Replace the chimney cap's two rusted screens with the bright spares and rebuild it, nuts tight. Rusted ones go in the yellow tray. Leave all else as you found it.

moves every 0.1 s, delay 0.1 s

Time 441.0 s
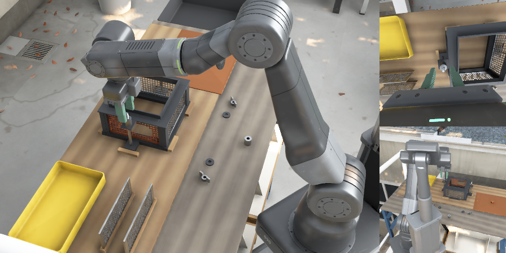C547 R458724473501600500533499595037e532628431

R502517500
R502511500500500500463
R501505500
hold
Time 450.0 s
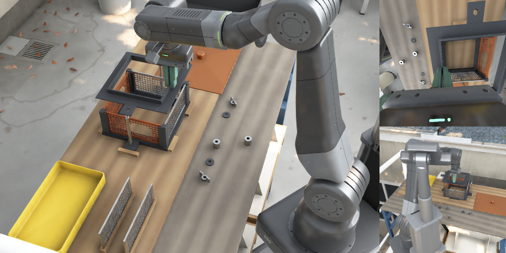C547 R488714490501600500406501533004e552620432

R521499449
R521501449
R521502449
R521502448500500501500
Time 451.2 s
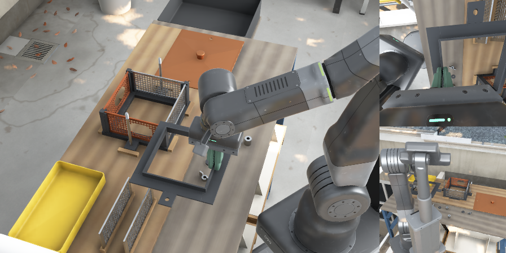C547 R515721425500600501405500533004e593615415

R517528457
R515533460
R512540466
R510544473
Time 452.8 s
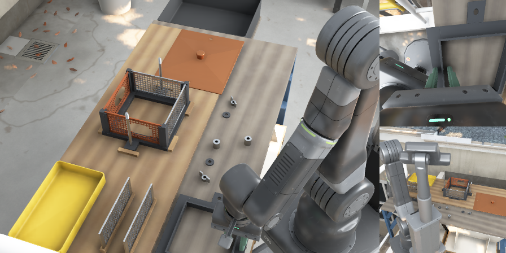C547 R526758398500600500405500533024e566616404

hold
hold
R500500501
R499501501
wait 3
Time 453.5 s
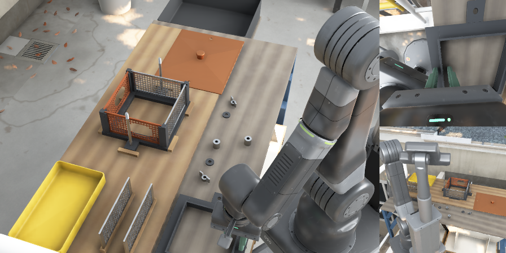C547 R525758398500600500405500533024e565616404

R500490500
R500479502500500500496
R496468508
R490461515
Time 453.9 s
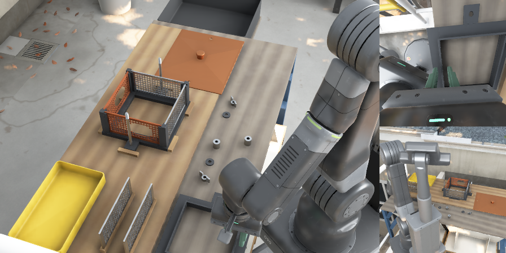C547 R525752399500600500405500533022e571615407

R483462526
R477467535
R472475540
R471480543
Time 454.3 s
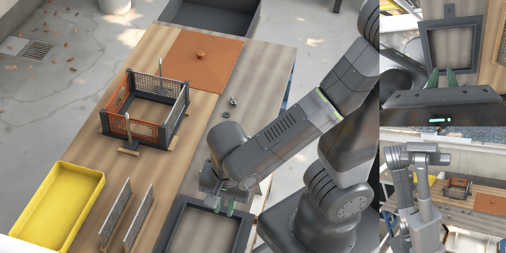C547 R517736411499600499405500533020e584614415

R470485545
R470488546
R469491546
R468492546
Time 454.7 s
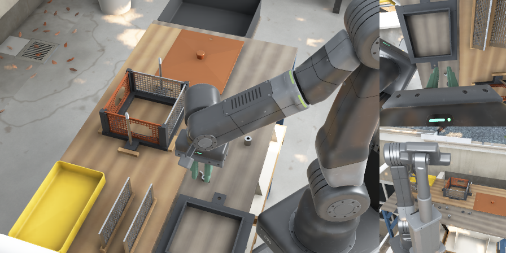C547 R504730430500600499405500533020e577614414

R469494546
R469495546
R469496547
R469497547
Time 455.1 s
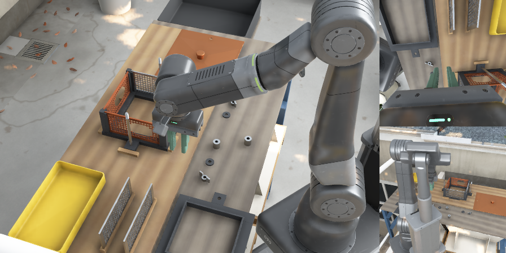C547 R491727450500600499405500533020e563616418

R469498546
R470498545
R470499545
R470499546
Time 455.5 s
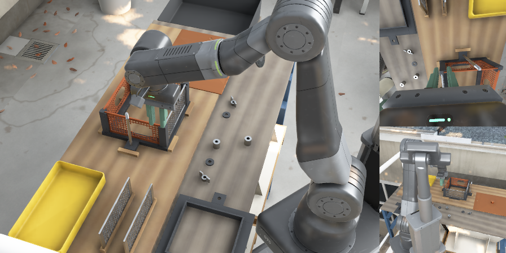C547 R477726470500600499405500533020e547621427

R470499545
R470499545
R470500545
R470500545
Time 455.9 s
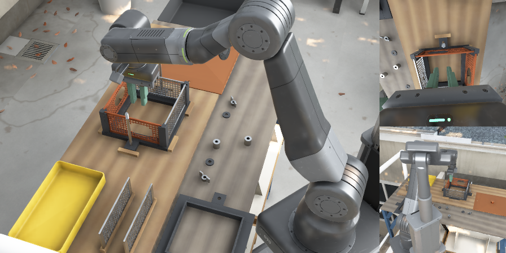C547 R464726490500600499405500533020e533629438

R470500545
R472502543
R479511533
R486520521
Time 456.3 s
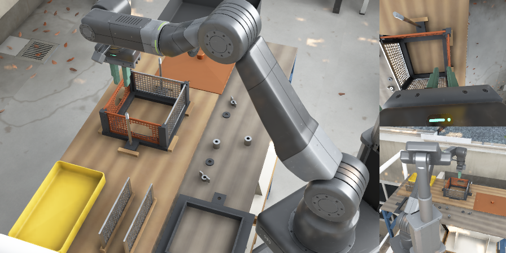C547 R451727510500600499405500533020e520641450

R493524510
R499522503
R501516499
R501510499
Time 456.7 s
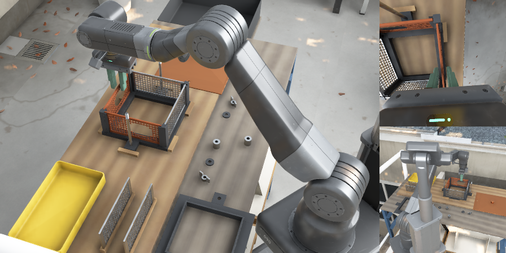C547 R448737514500600500405500533020e514648455

R501505499
hold
hold
R501499499500500500480
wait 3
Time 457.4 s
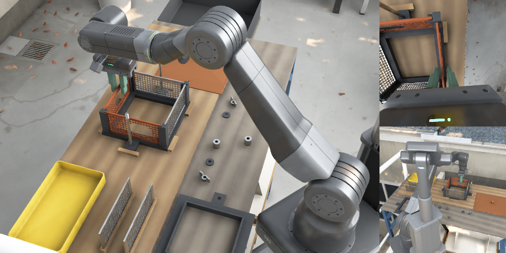C547 R448739513500600500405500533020e514649455

hold
hold
hold
hold
hold
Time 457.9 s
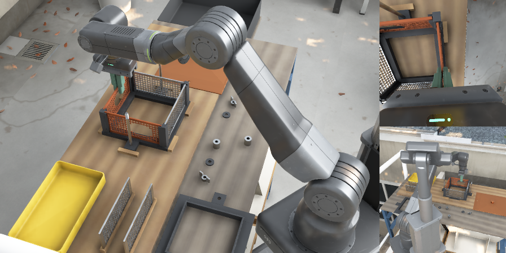C547 R448739513500600500405500533003e514649455

hold
hold
hold
R501498499
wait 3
R501489500
R501479499
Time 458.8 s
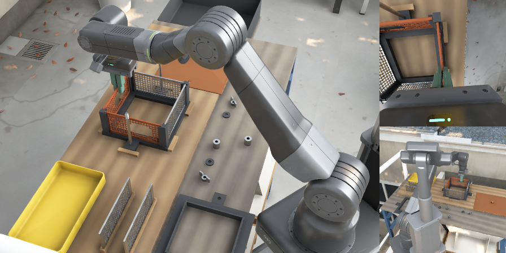C547 R448739513500600500405500533003e514649455

R502469499
R501465499
R501462500
R501464499
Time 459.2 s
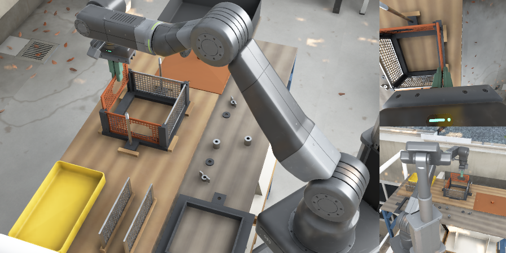C547 R448725513500600500405500533003e516646454

R500469498501500501500
R498476494501500502500
R494483481501500504500
R490490468502500506500
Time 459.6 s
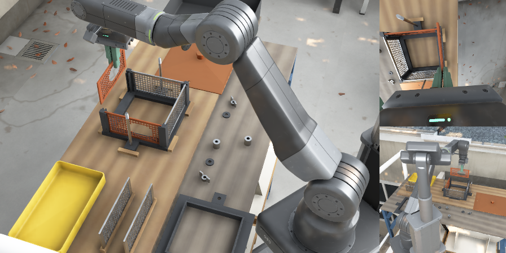C547 R448713512498600501406497533003e519643452

R486494456503500509500
R483496449503500510500
R482497447504500511500
R481498447504500511500
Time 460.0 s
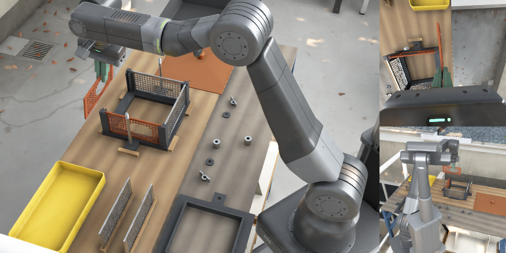C547 R441711492485599505407484532003e524634440

R482499447503500512500
R482500447503500512500
R482500447504500512500
R481501447504499512500
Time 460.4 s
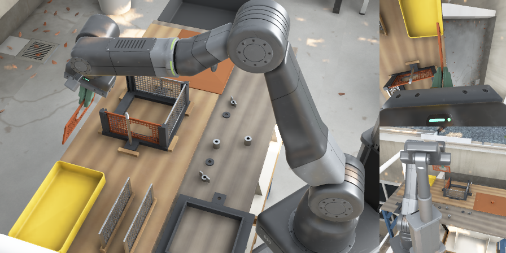C547 R432712469468594511411466531003e531628428

R482503447504499512500
R482504447504500512500
R482506448504500512500
R483510450504500512500
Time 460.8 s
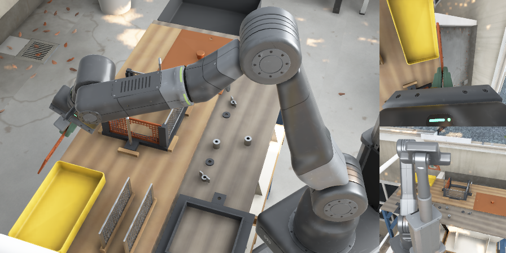C547 R424713446452586517419449528003e534625418

R485518454503500511500
R487524460503500510500
R492527476503500508500
R497528491502500507500
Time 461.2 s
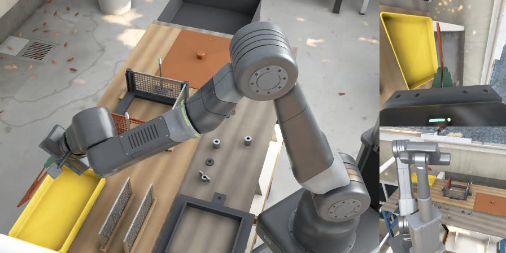C547 R417722428440577522427436525003e530627410

R500528499501500506500
R501530501501500505500
R500531500
R501527500500499502500
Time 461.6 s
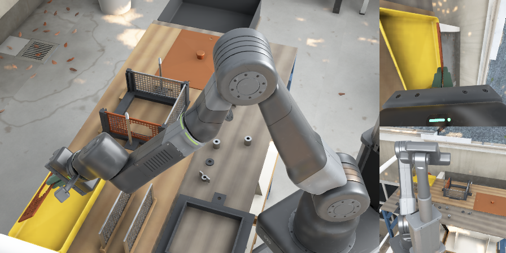C547 R416735427434571523432430523003e523631411

R502521501
R502514501
R501509500500500500540
R501504500500500500540
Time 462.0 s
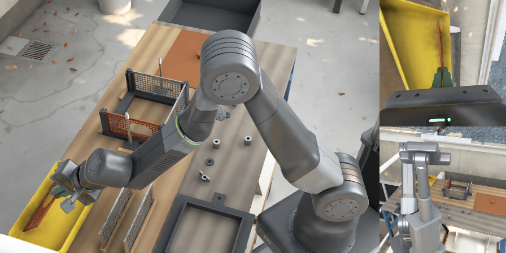C547 R416744427433571523433429523003e517636416

R501500500500500500540
R501499500500500501540
R501498500500500501540
hold
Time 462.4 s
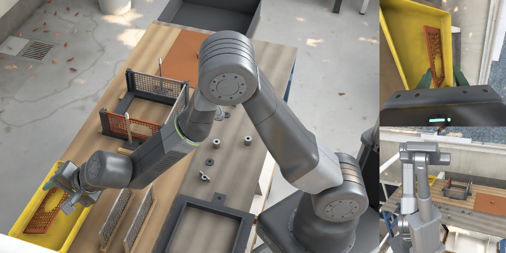C547 R416745427433570523433429523061e517636416

hold
hold
R506492498
R510484497
R511479496500500499500
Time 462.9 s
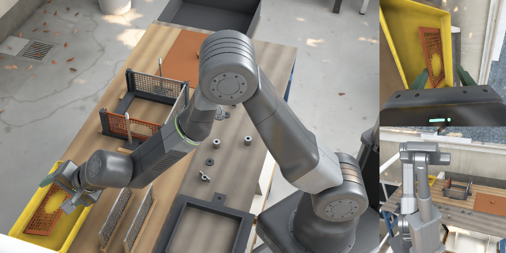C547 R417744427433571523433429523073e518635416

R510480497499500497460
R509483498499501495460
R510487498499501494460
R510489497498500493460
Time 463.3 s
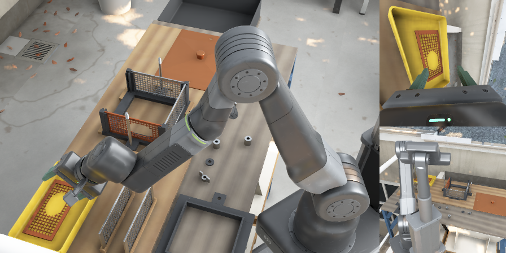C547 R421736426436573522431432524071e525631412

R510489498497500493471
R514489497497500491500
R526489495495500484500
R538489491493500479500
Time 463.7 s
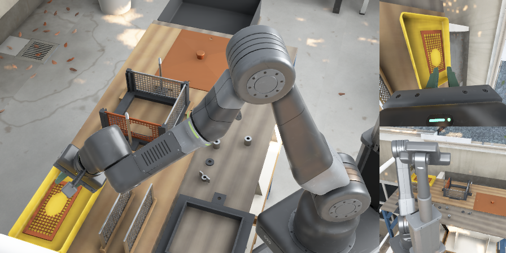C547 R425731425444581519424441526020e530628408

R545492489492500476500
R547496489492500475500
R544499490492500476500
R540502492493500480500
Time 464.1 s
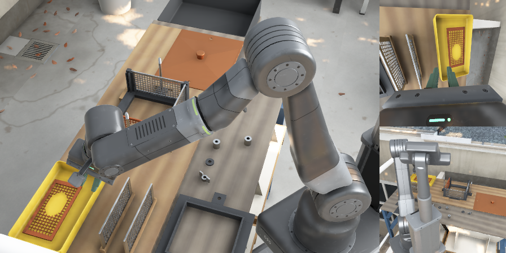C547 R443728421474596509409472531020e537624409

R531506495495500485500
R521508497497500489500
R511509499498500493500
R505508500
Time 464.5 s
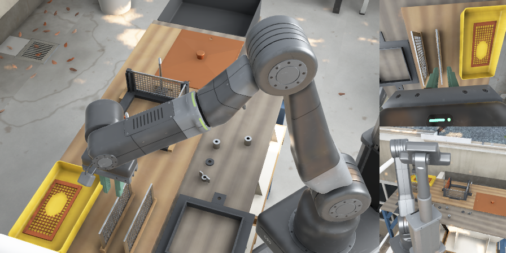C547 R456730418497600501405497532020e537624409

R502504500500501499500
hold
R501499500500500500500
hold
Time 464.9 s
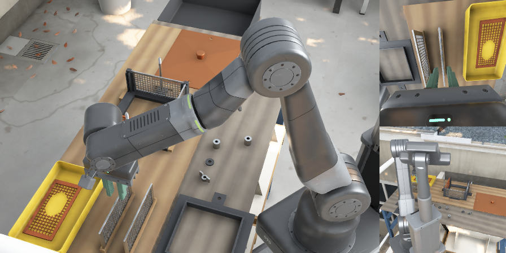C547 R457733418500600500405500532020e535625409

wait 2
R501507501
R502514502
R502517501
R501516500500501500500
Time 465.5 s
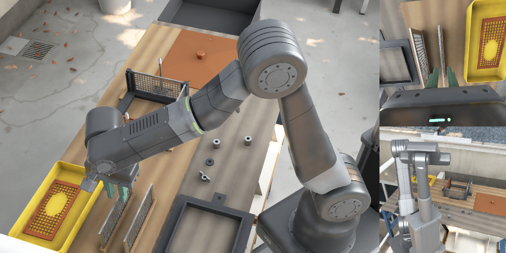C547 R457737418500600500405500532020e534626409

R501513500
R501508500
R502503500
hold
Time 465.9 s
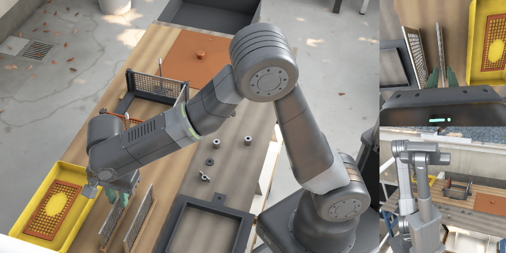C547 R457742418500600500406500533020e530627409

R501499500
R501499500500500500480
hold
hold
hold
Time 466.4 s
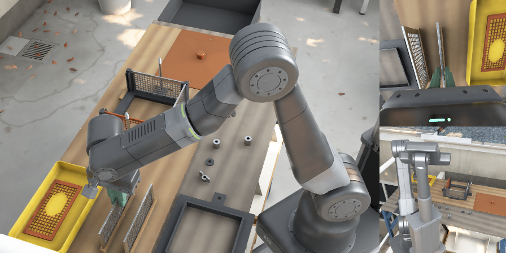C547 R457742418500600500406500533004e530627409

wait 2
R501490500
R501479500
R501466502
R501456506
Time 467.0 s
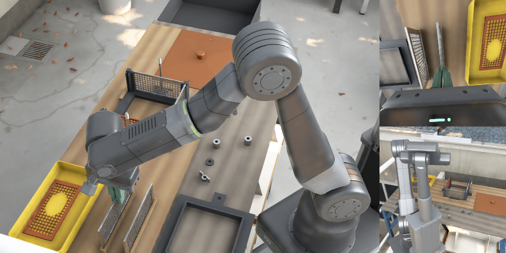C547 R457738418500600500406500533003e532626409

R500451514
R499452522
R499458531
R498464539
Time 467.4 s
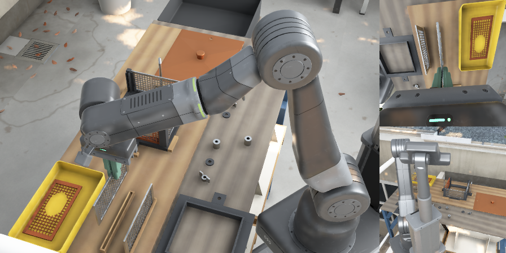C547 R456718424500600500406500533003e540622412

R497471545
R497478549
R497485551
R497490552
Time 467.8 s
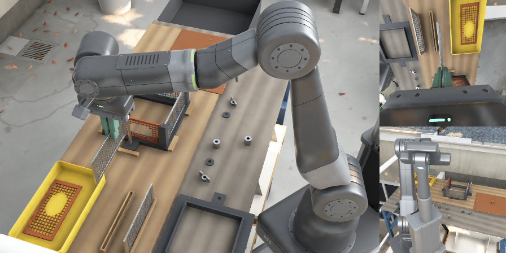C547 R455705443500600500406500533003e541622418

R496494553
R496496553
R497499553
R497501553
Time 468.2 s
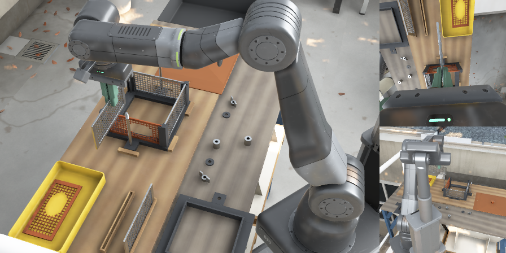C547 R452703466500600499406500533003e535626427

R497502553
R496503553
R496506553
R497510551
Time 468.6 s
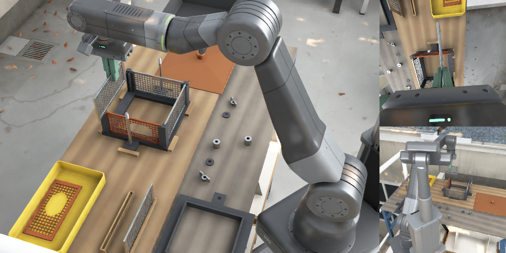C547 R451704490500600500405500533003e527632438

R498515546
R498518538
R498519525
R499518513
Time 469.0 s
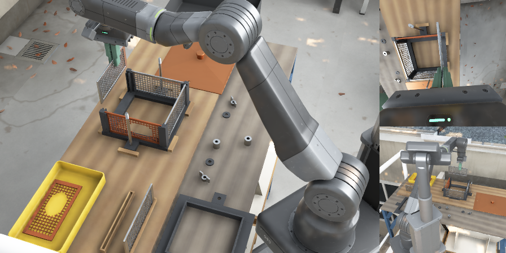C547 R449710510500600500406500533003e520642450

R501514504
R501509501
R501504500
hold
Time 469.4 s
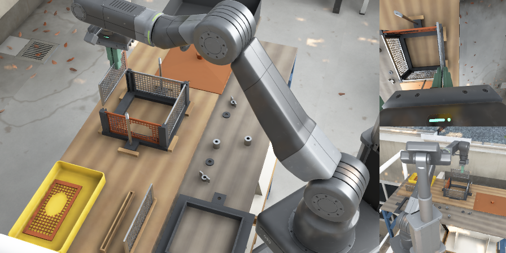C547 R449717514500600500406500533003e518644453

hold
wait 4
R501504499
R501508499
R501509500
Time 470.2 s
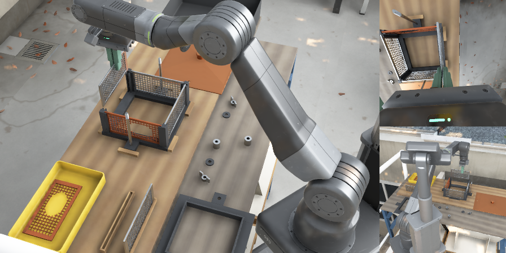C547 R449718514500600500406500533003e518644453

R501506500
R501503499
hold
hold
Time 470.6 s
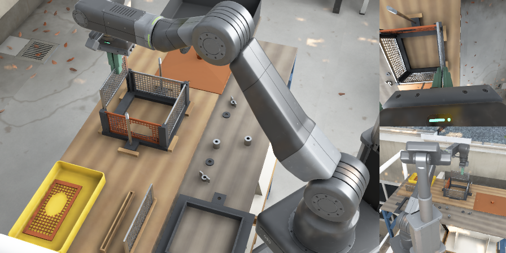C547 R449721514500600500406500533003e517645453

R501499500
R501500500
R501506500
R501513499
R501520499
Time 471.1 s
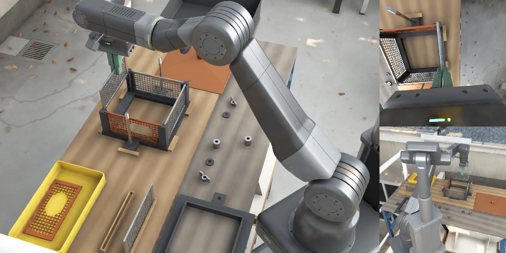C547 R449722514500600500406500533003e517645453

R501523499
R501523499
R501519500
R501516499
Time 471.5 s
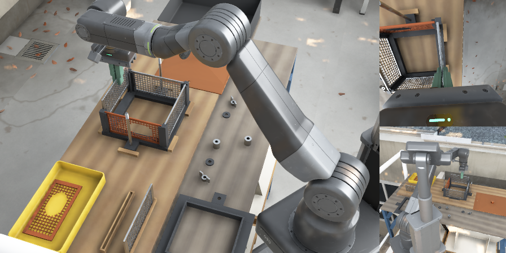C547 R449732514500600500406500533003e515647454

R501513499
R501509499
R501505500500500500517
R501502500
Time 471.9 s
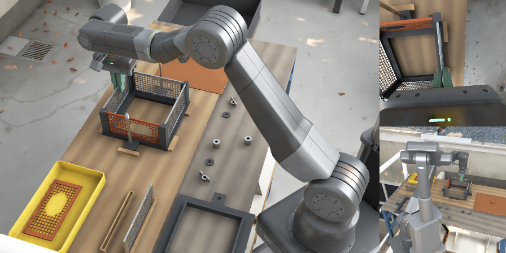C547 R449738514500600500406500533003e514649455

hold
hold
hold
hold
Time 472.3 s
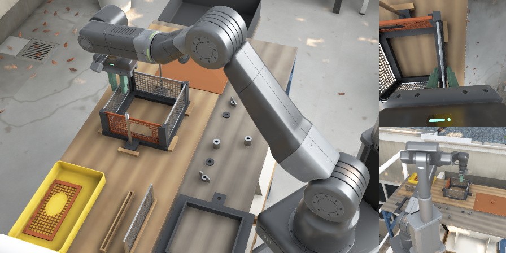C547 R449739514500600500406500533020e514649455

hold
hold
R501490499
R501480499500501500500
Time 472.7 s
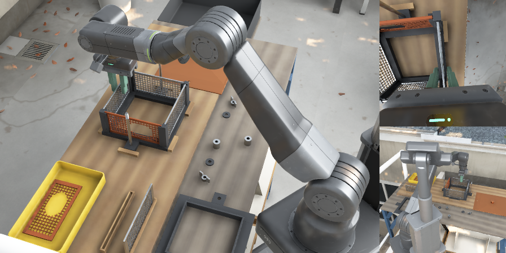C547 R449739514500600500406500533020e514649455

R503472495500509500500
R505470491500517500500
R509473484500523500500
R512480478500526500500
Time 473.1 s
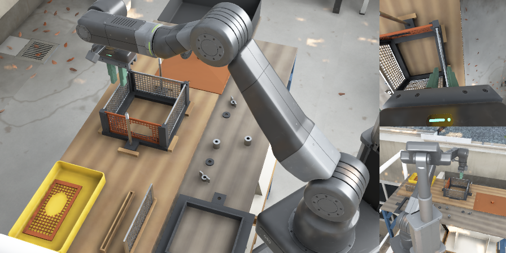C547 R449729512500600500411500545020e517645453

R513487475500527500500
R512491474500528500500
R512494475500528500500
R513495475500527500500
